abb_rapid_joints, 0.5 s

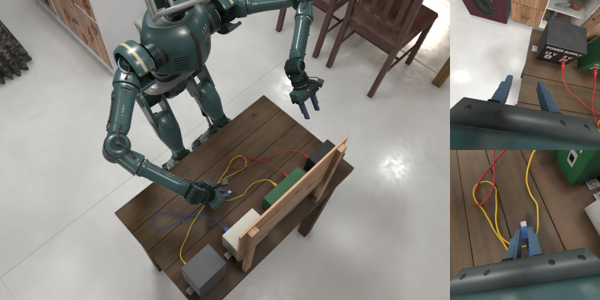R joints 81 51 -103 76 -54 52 -74, 534 -228 820, 9 58 -81, 99 -14 0, 14. L joints 102 54 -114 112 -124 58 71, 546 243 923, 60 0 -80, 0 -100 0, 50. Torso joints 363. Base. Camera 984 -654 2246, -36 34 -87, 69 73 0
T_ROB_R: MoveAbsJ [80.5,50.7,-103.2,76.5,-53.8,52.5,-74.3], vmax, fine, tool0;
T_ROB_R: g_MoveTo 13.6;
T_ROB_L: MoveAbsJ [102.0,54.2,-114.0,111.7,-124.4,57.5,71.0], vmax, fine, tool0;
T_ROB_L: g_MoveTo 50.3;
Set_torso [362.7];
Set_base [0.0,0.0,0.0];

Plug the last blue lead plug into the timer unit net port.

T_ROB_R: MoveAbsJ [85.8,53.2,-103.5,82.0,-56.3,52.8,-65.4], vmax, fine, tool0;
T_ROB_R: g_MoveTo 0.0;
